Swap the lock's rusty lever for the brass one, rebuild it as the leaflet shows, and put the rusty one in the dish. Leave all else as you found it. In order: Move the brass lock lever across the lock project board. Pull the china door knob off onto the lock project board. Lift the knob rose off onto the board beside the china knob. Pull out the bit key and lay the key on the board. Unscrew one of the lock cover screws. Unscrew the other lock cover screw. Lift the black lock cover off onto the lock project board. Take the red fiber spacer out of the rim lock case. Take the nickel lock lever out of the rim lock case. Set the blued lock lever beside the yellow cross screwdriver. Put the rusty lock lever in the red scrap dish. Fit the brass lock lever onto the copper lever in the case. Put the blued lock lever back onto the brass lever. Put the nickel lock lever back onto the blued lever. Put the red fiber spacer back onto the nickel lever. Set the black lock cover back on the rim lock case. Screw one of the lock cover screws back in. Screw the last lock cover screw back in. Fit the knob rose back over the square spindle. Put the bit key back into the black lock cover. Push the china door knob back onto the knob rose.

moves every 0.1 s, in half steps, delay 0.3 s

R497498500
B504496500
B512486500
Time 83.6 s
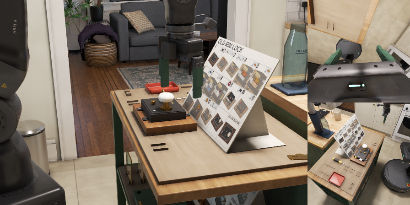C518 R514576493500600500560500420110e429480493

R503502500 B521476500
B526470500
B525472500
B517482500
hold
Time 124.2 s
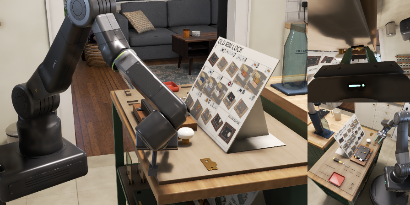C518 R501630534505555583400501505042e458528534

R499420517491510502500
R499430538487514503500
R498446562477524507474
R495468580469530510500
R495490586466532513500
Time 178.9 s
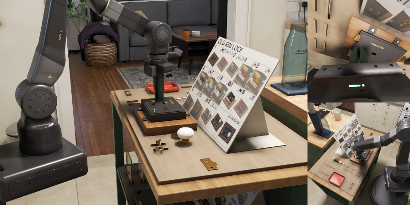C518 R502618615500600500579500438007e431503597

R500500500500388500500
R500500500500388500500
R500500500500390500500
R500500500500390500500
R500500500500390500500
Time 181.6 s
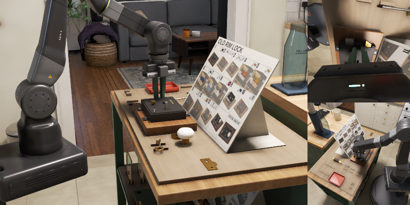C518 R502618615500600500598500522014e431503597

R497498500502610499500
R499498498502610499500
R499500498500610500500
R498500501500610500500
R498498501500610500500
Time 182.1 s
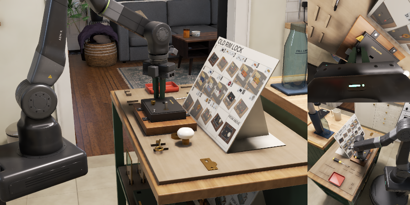C518 R502618614500600500568499427014e431503597

R499498498500610500500
R499500498502610499500
R497500500502610499500
R497498500500610500500
R499498498500610500500
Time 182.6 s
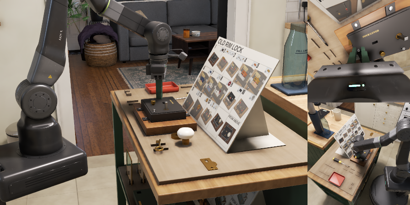C518 R503618614500600500471500404014e431503597

R500500500500610500500
R498500501500610500500
R498498501500610500500
R499498498500610497500
R499498498500610497500
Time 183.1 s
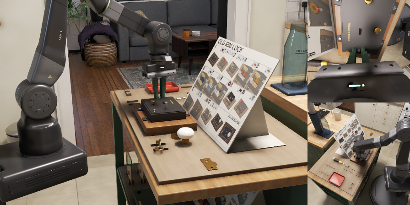C518 R502618615500600500403499478014e431503598

R497500500500602500500
R497500500500562500500
R500500500500522500500
hold
R499498498500500500486
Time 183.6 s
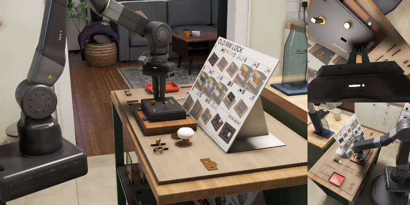C518 R502618615500600500421500562014e431503597

hold
hold
hold
hold
hold
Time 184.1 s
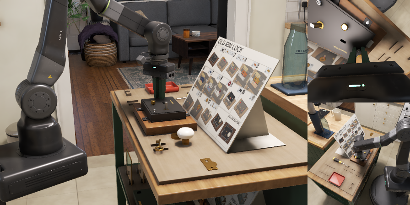C518 R502618614500600500423500563014e431503597

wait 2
R500500500500454500500
R500500500500406500500
R500500500500390500500
R500500500500390500500
R500500500500390500500
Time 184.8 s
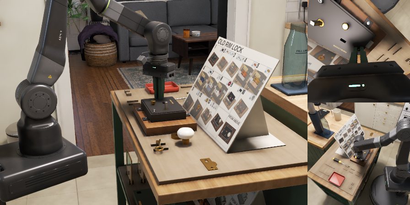C518 R502618615500600500410500543008e431503597

R500500500500390500500
R500500500500390500500
R500500500500390500500
R500500500500390500500
R500500500500390500500
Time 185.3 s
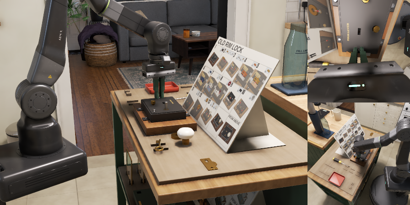C518 R502618615500600499417500444008e431503597

R500500500500390500500
R500500500500390500500
R500500500500390500500
R500500500500390500500
R500500500500390500500
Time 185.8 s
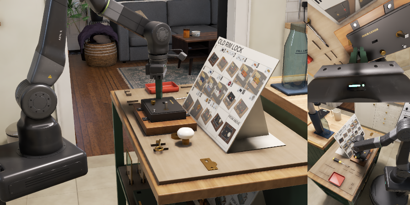C518 R502618615500600500507500400008e431503597

R500500500500390500500
R500500500500390500500
R500500500500390500500
R500500500500390500500
R500500500500390500500
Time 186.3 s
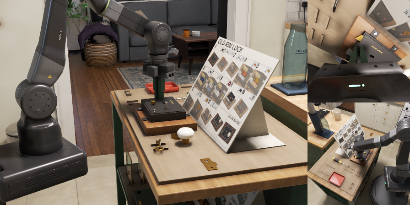C518 R502618615500600500590500456008e431503597

R500500500500388500500
R500500500500388500500
R500500500500390500500
R500500500500390500500
R500500500500390500500
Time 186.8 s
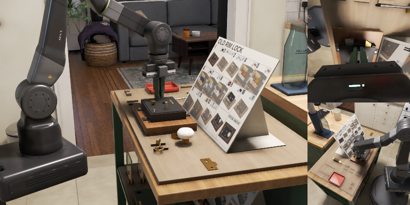C518 R502618615500600500583500556008e431503597

R500500500500398500510
R500500500502436499507
hold
hold
R499500498500500500500
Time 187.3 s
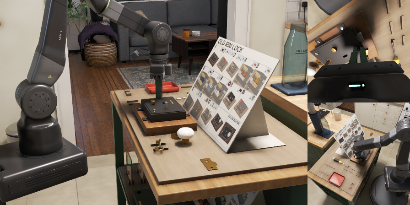C518 R502618615500600499500501600008e431503597

hold
hold
hold
hold
hold
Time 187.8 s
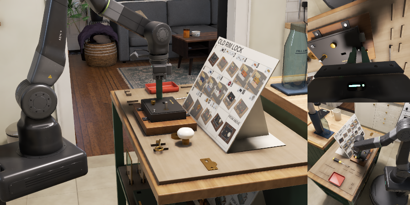C518 R502618615500600500496500600015e431503597

R500500500500546500500
R500500500500594500500
R497498500500610500500
R497498500500610500500
R499498498500610500500
R500500500499610498500
R498500501499610498500
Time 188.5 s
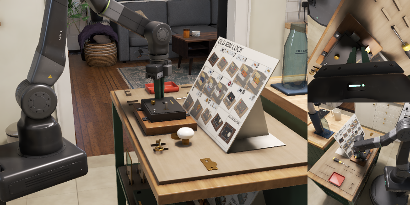C518 R502618615500600500566500575015e431503597

R497500500500610500500
R499498498500610500500
R499498498500610500500
R499498498502610499500
R499500498502610499500
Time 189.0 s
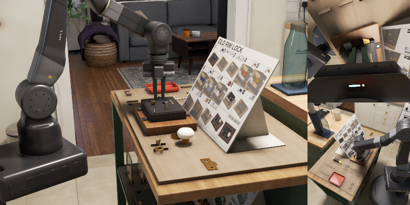C518 R502618615500600499600500491015e431503597

R497500500500610500500
R498500501500610500500
R498498501500608500500
R499498498500608500500
R499498498500610500500
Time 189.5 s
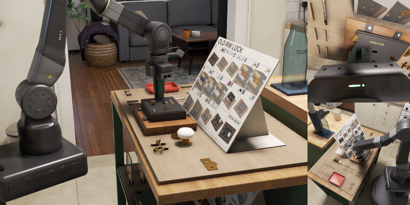C518 R502618615500600500532500405015e431503597

R500500500502610499500
R498500501502610499500
R497498500500610500500
R497498500500610500500
R499500498500610500500
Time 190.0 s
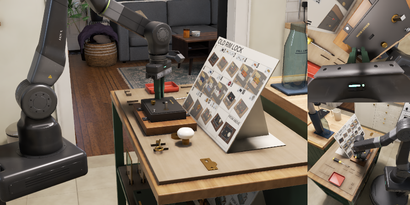C518 R503618615500600500435500424015e431503597

R499500498500610500500
R500498500499602498500
R498498501499564498500
hold
R499500498502504499500
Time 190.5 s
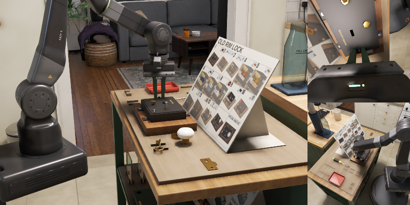C518 R503618614500600499401500516015e431503597

R499498498502500499485
hold
hold
R500500500
hold
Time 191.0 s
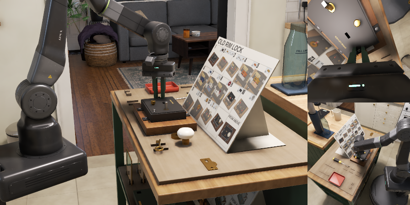C518 R502618615500600500403501526008e431503597

hold
R500500500500454500500
R500500500500408500500
R500500500498392501500
R500500500498390501500
R500500500500388500500
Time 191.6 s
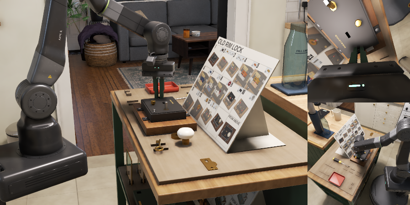C518 R502618615500600500400500503008e431503597

R500500500500388500500
R500500500500390500500
R500500500500390500500
R499500498500390500500
R499500498500390500500
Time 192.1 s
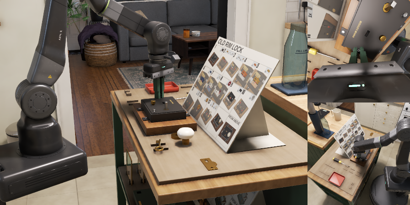C518 R502618615500600500448500415008e431503597

R499500498498390501500
R499500498498390501500
R499500498500390500500
R499500498500390500500
R499500498500390500500
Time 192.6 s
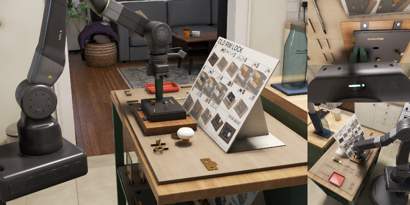C518 R502618615500600500547500412008e431503597

R499500498500390500500
R499500498499390498500
R499500498499390498500
R499500498498390501500
R500500500498390501500
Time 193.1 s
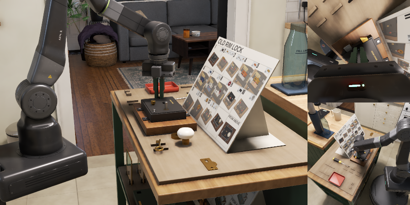C518 R502618615500600500600500496008e431503597

R500500500500390500500
R500500500502390499500
R499500498500390500500
R499500498500398500500
R500500500500436500500
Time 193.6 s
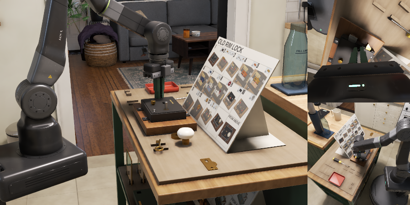C518 R502618615500600499562501579008e431503597

R500500500500478500500
R500500500500496500500
hold
hold
R500498500
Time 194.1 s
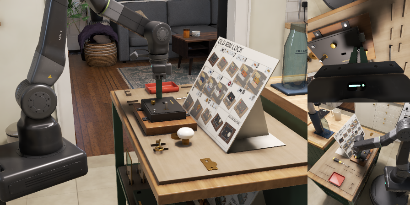C518 R502618615500600499496501600008e431503597

R500494500
hold
hold
hold
R499502498
R499504498500500500510
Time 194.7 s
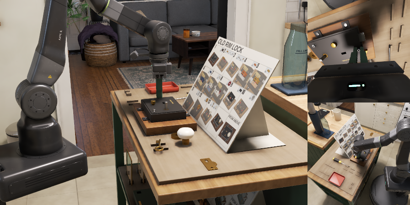C518 R502617615500600500496500600008e431503597

hold
hold
hold
hold
hold
R497486500
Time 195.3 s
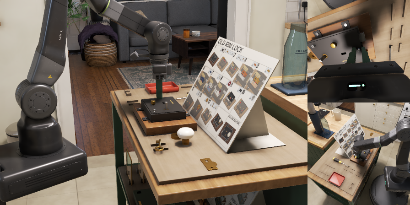C518 R503618614500600500496500600018e431503597

R497472497500504500500
R494470487502518499500
R490476477500538500510
R489486472500556500500
R491494474500566500500
R491498474500570500500
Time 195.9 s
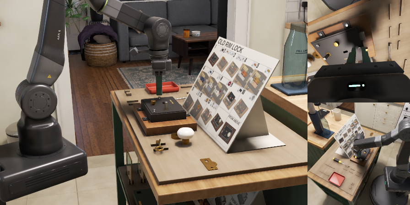C518 R502614613500600500502500600018e428502596

R491498474500572500500
R491498471499572498500
R491500471499572498500
R491500474500572500500
R490504477500568500500
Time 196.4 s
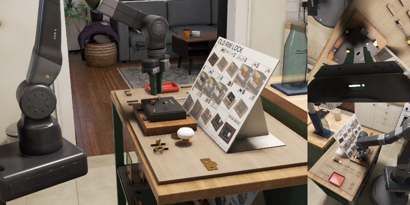C518 R500612605500600500565500576028e424500592

R490512477500554500500
R493522477500536500500
R494526484500518500500
R496524495500506500472
R497514500
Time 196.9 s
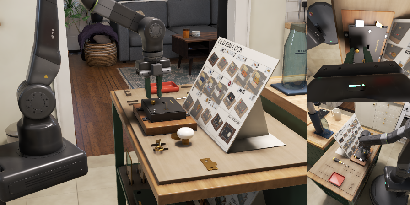C518 R497614598501600500596500527028e424500590

hold
hold
hold
hold
hold
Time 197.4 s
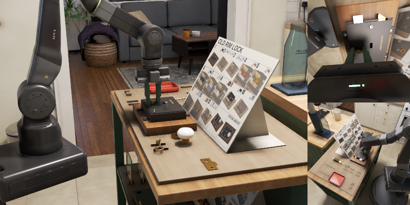C518 R497618597500600500598500522016e425500590

hold
R500494500
R500488500
R500484500
R498484501
R498488501
R500490500
hold
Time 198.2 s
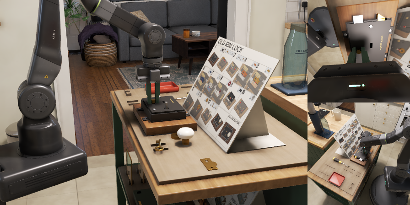C518 R497616597500600500598500522015e424500590

hold
hold
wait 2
R497466500
R498440507
R501448538
